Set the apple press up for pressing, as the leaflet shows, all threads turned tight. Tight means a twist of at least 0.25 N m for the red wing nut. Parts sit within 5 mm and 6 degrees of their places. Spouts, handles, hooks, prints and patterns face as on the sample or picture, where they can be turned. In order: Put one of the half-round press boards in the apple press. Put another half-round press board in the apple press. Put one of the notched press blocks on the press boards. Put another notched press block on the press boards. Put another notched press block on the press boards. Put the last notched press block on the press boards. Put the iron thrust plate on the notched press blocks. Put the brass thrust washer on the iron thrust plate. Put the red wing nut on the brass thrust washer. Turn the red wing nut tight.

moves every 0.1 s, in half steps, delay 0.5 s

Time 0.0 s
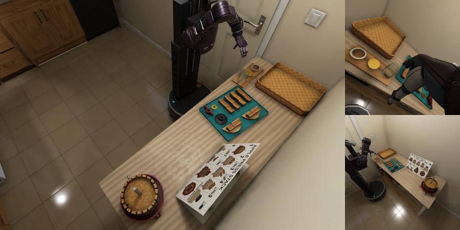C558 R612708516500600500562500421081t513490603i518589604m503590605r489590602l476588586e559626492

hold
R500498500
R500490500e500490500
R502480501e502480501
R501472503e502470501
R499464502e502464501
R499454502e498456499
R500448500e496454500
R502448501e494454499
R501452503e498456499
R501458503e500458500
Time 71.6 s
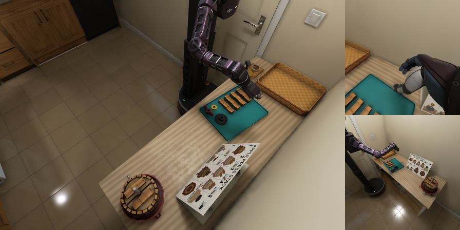C558 R600685404532590528566500425037t513515605i520564605m506564605r492534556l482533550e529657460

R480538537504542493500
R477544542505554491500
R479550548506564489500
R481550549503568486500e465554561
R482548547501568485500e488576573
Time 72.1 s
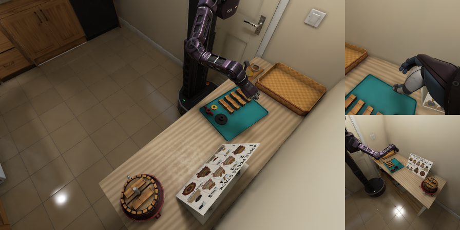C558 R598689407538589525556500417038t513514605i520565605m506565605r492534556l482533550e523659464

R481546544501570485500
R481548544499570486500
R479554548496570486500
R478562554495572488500
R477570560495570488500e564576618
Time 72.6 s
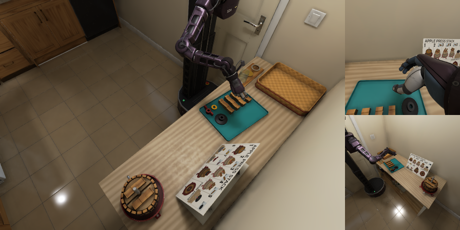C558 R593702418555584502504499400039t513514605i520565605m506566605r492534556l482533550e512670478

R474580565492570489500e567560620
R475588568491566491500e567544616
R476592566492554494500e560528600
R480592559496532498500e533514574
R483584548e506502544
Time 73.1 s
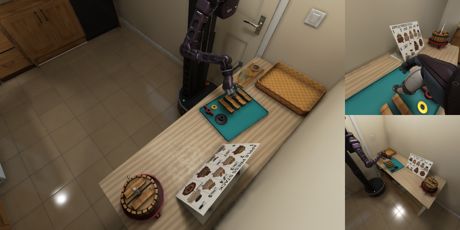C558 R587716429554576463444500417039t513514605i520565605m506566605r492534556l482533550e523693506

R489566528500502500500e492498511
R494548515e488496489
R500528504e491498486
R502514501e499500493
Re502502496
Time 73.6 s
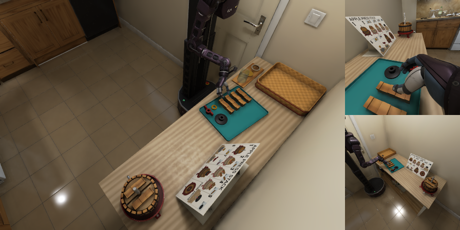C558 R580738444539570441417500444039t513514605i520565605m506566605r492534556l482533550e533699529

hold
hold
hold
hold
hold
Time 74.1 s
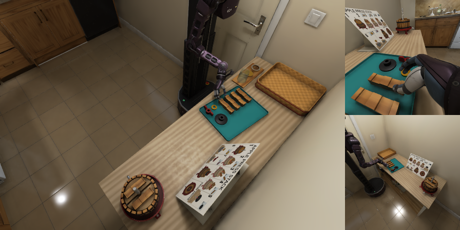C558 R579745446540570441417500444039t513514605i520565605m506566605r492534556l482533550e531699527

R501500498
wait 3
R503520499
R504538497
R504542497
R503538499
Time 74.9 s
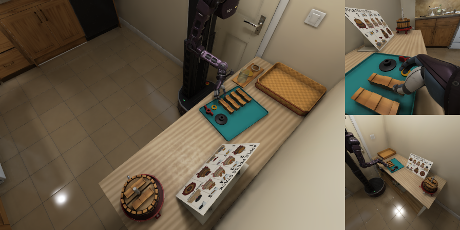C558 R578745446540570441417500444039t513514605i520565605m506566605r492534556l482533550e531699527

R502532501
R502524501
R502514501
hold
hold
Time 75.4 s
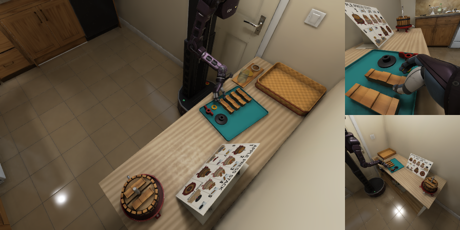C558 R579754445539570441417500444039t513514605i520565605m506566605r492534556l482533550e534700526

hold
Rt500513500i500488500m499488500
hold
Rt500506500i500493500m500493500
Rt501509497i499498498m500499498r500500499
Rt502521493i498493497m500494496r500500498l501500498
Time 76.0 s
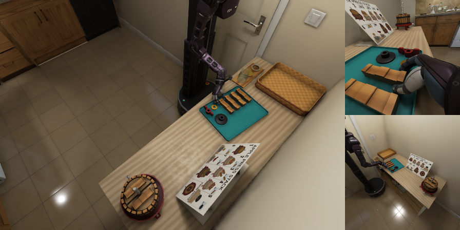C558 R579757445540570441417500444039t513514605i520565605m506566605r492534556l482533550e536700525

Rt503530487i498487495m499489494r500500497
Rt503527489m499487495
Rt503527489i498483495m499485494r500500498l501500498
Rr500500498
Rr500500498l500500498
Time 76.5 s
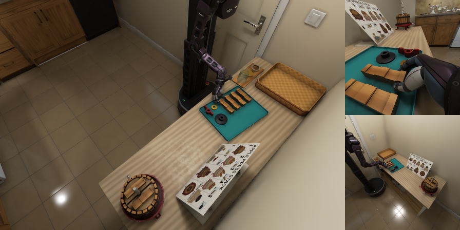C558 R579757445539571441417500444026t513521605i520559605m505559605r492534555l482533550e536700525

hold
R502496501m500486495r500500498l500500498
R502486501
R502472501e487496500
R502454501t502528489r500501498l500501499e480496503
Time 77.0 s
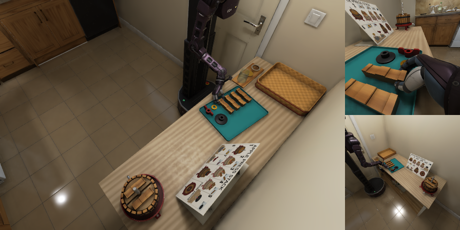C558 R579757445540570441417500444024t513522604i520559605m504559605r492533552l483533547e536700525

R502440501e481496506
R501436503e483496507
R502440501e485496503
R502452501r500501499l500501499
R502468501
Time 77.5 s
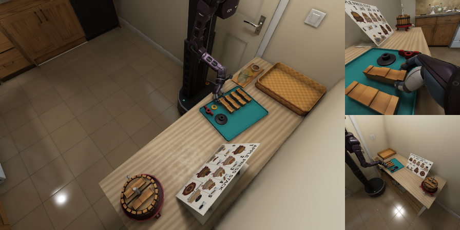C558 R579751445539571441417500444024t513522604i520559605m505559605r492533549l482533545e533700526

R502484501
hold
hold
Rr499501499
hold
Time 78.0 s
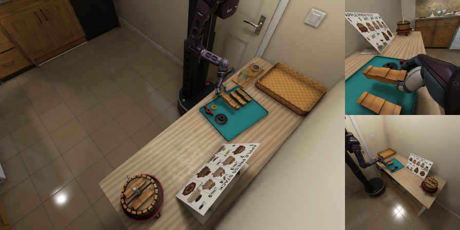C558 R579738445539571441417500444024t512522604i520559605m505559605r492535548l482534543e530699527

B500498500
B499493502
B498486504
B497479507
B496472509
B496466511
B495460512
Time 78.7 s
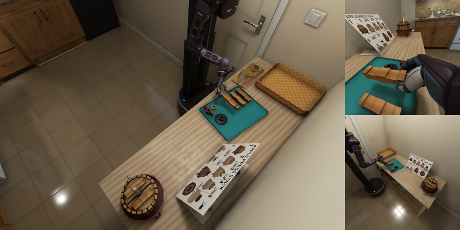C558 R578737445539571441417500444024t512522604i520558605m505559605r491536547l482535543e529699526

B494454514
B494450516
B494445517
B493442518
B492439519
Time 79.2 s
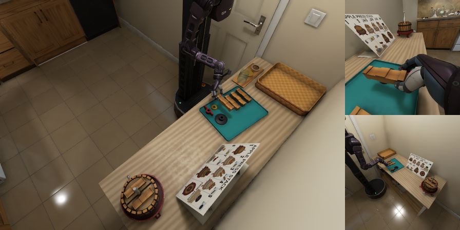C558 R569737436542571443419500441024t512522604i520558605m505559605r491536547l482535543e517699516

B492437520
B492437519
B493437519
B493437520
B493438520
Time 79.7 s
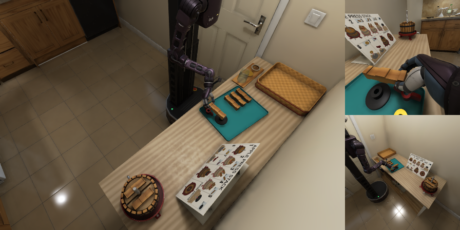C558 R550737416546571446424500435024t512522604i520558605m505559605r491536547l482535543e495699495

B492440519
B493444517
B494449516
B494453515
B494458513
